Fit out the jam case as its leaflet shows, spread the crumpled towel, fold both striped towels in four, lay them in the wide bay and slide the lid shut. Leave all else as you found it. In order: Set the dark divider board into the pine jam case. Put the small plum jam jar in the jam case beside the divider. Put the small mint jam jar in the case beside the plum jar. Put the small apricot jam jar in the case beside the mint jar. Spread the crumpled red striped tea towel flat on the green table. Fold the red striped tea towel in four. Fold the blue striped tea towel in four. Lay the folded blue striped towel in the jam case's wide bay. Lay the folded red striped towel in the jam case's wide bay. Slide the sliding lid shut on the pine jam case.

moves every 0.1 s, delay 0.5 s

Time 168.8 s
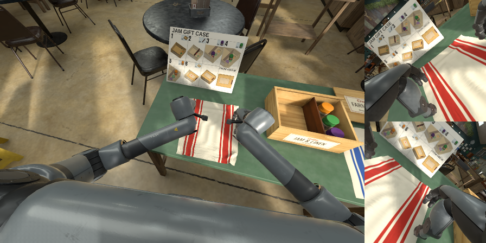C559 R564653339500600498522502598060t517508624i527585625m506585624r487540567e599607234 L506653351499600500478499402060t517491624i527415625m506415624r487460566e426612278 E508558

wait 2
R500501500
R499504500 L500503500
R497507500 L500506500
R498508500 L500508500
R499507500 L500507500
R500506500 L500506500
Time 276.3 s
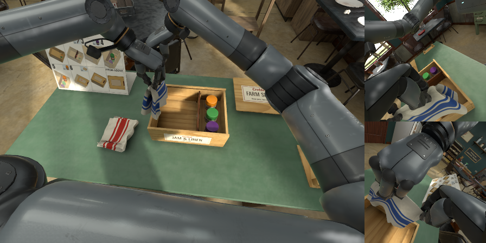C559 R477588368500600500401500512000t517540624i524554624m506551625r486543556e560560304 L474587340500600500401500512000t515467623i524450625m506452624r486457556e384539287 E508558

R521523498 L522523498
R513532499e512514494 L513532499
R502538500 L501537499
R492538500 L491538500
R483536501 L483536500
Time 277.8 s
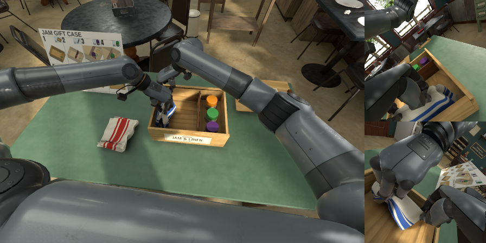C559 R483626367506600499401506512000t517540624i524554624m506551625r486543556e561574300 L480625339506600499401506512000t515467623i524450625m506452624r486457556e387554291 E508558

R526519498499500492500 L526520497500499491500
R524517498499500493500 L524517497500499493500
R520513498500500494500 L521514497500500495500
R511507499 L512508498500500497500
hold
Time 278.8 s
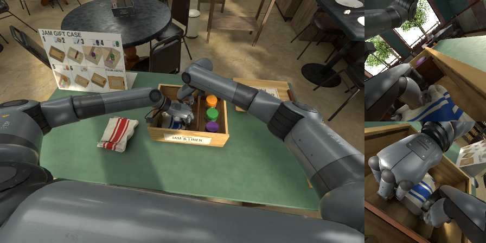C559 R506647365530595497405531511000t517540624i524554624m506551625r486543556e568579296 L503647337530595497405530511000t515467623i524450625m506452624r486457556e399577296 E508558

Rt501499498i501506499m500507498r500497507 Lt502496499i501493500m500490500r500503507
Rt500489500i501511500m500513499r500499506 Lt502504500i501486501m500484501r500501506
Rt500487501i501511501m500513500r500499506 Lt502507501i501485501m500485501r500501506
Rt499488501i501510501m500510501r500500505 Lt501508501i501489500r500500505
Rt500495501i500505501m500503501 Lt500504500i500496499m500497500
Rt500499500i500501500 Li500500499
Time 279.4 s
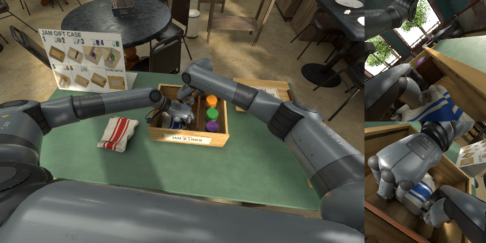C559 R507647365530595497405531511000t517540624i524554624m506552625r486542557e568579297 L503647337530595497405530511000t515467624i524450625m506451624r486458557e399577296 E508558

Ri500498500
Rt500501500
hold
hold
R498487500t500496500i500505500m500504500 L498487501t500505500i500495500m500495500
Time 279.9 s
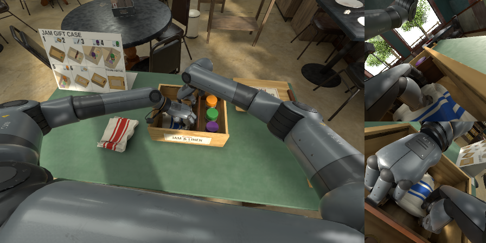C559 R507647365530595497406531511022t517528624i525567625m506566624r487540566e568579297 L503647337530595497405530511021t517472624i525434625m506434625r487460566e399577296 E508558

R497472500t500490500i501510500m500510500 L496472501t500510500i501490500m500489500
R495456501t500488500i501512500m500512500 L494456501t500511500i501489500m500488500e487476500
R491448500 L491448499m500492500e484469498
R483445497500500501500 L481447497499500501500
R473449494500501504500i500501500 L469455494499499502500
R460461488500502508500e493490505 L454471489499497504500
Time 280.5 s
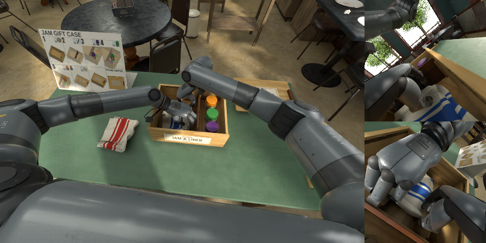C559 R506643365530595497405530511024t517527624i525567625m506567625r487540567e568578296 L503643337530595497405530511025t517474623i525432625m506433625r487460567e398576296 E508558

R448472484501503511500e490497503 L443486485500497505500
R444479481502503512500 L438494483500497506500
R446480482502503512500 L437496483499497506500
R453483484501503511500 L438496483499497506500
R461486487501502510500 L438496484499497506500
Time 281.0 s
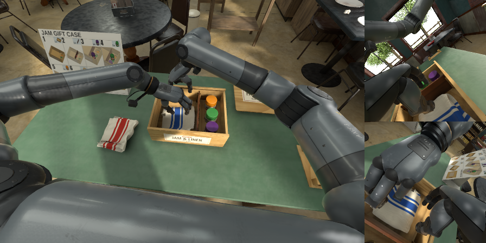C559 R496617363526596497404526513045t517516624i526578625m506578625r487540567e569570300 L492618335528596498405528509044t517483623i526423625m506422625r487460567e388560292 E508558

R472490491501501507500 L438496484499496507500
R482494494501501504500 L437496484500496507500
R492497497 L437496483500497506500
R498499499500500501500 L438496483499497506500
L441496484499497506500e510475477
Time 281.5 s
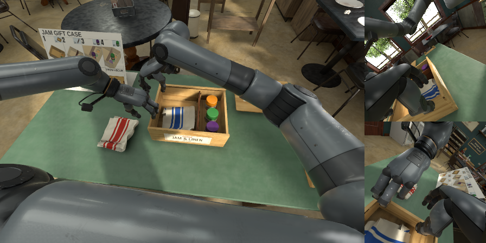C559 R468606354506600499402506518045t517516624i526578625m506578625r487540567e562570301 L459614327518598500402518503045t517483623i526423625m506422625r487460567e376539270 E508558

L445496486499497506500
L456497489500498505500
L469499492500499503500
L480499495499499502500e501498493
L486499496499499502500e499501494
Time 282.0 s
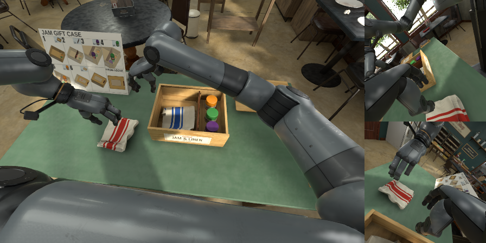C559 R461603352500600500402500519045t517516624i526578625m506578625r487540567e558571302 L426612318507600500400507497045t517483623i526423625m506422625r487460567e380516253 E508558

hold
L498500499
hold
hold
hold
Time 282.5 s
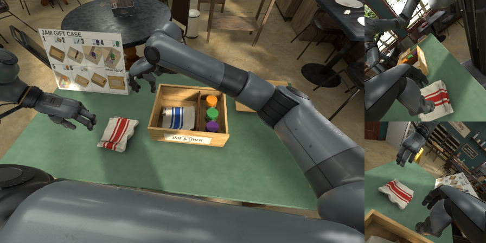C559 R461604352500600500402500519045t517516624i526578625m506578625r487540567e559571301 L408611313501600500400501493045t517484623i526423625m506422625r487460567e383510246 E508558

L500500500
Rt505502500i500504500
Rt530517498i502520499m500511502r500499506
Rt550539486i504541491m500534501r500507531
Rt549559469i506553478m500556491r497547552
Rt521567456i505542477m500555482r492598528
Rt489556461i503524483m500537481r492591504
Rt483532478i501511490r495557483
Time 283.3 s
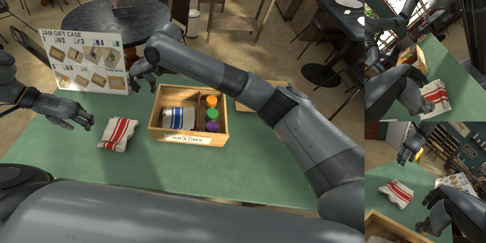C559 R461604352500600500402500519046t519517624i527580625m506578625r487540567e559571301 L407611313500600500400500493045t517484623i526423625m506422625r487460567e383510245 E508558

Rt488511493i500503497m500504497r499514491
Rt496497505i499494505m500477513r501494505
Rt494489513i498487512m500422512r505447517
Rt485482517i497475518m500398473r508407490
Rt479480515m500421446r507413452
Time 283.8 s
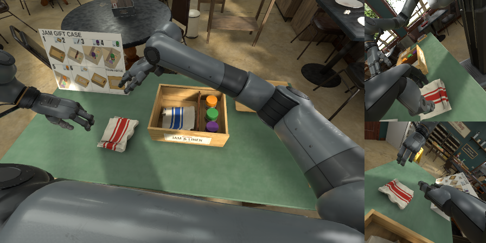C559 R461604352500600500402500519029t567596578i533639601m506644610r480631609e559571301 L407611313500600500400500493045t517484623i526423625m506422625r487460567e383510245 E508558

Rt483486508m500466448r503450443
Rt490493502i499492504m500495476r500489464
Rt495496500i499495503m500499493
Rm500501495r500501494
R506500498499503499500t498498501i500498501r500501495
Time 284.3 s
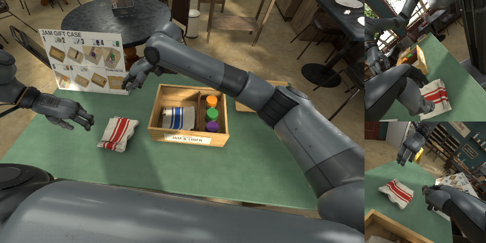C559 R461604352500600500402500519000t551589589i531623614m506554607r486564613e559571301 L407611313500600500400500493045t517484623i526423625m506422625r487460567e383510245 E508558

R515501493498509496500m500501497
R526503488497516493500
R534503484495520491500
R539503482494523489500
R540504482494524488500
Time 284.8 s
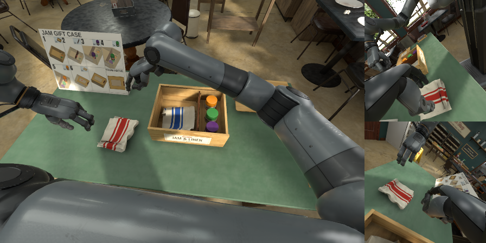C559 R461604352500600500402501519000t536578594i530611621m506540567r487537562e559571301 L407611313500600500400500493045t517484623i526423625m506422625r487460567e383510245 E508558

R537507484494523489500
R531512486494520490500
R522521490496515492500e511503495
R510530494498507496500
R502535497
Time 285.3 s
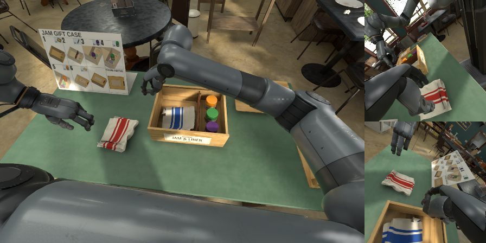C559 R478605344513599489415517550000t535577595i530610621m506540565r487537559e570572299 L407611313500600500400500493045t517484623i526423625m506422625r487460567e382510245 E508558

R498537500
R497536500
R498533500
R499529500
R499524500
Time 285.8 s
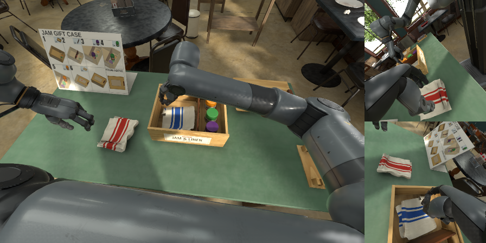C559 R490616338521595478434531569000t535577595i530610621m506540565r487537559e578575296 L407611313500600500400500493045t517484623i526423625m506422625r487460567e382510245 E508558

R499521500
R499519499
R500514499
R501507500
hold
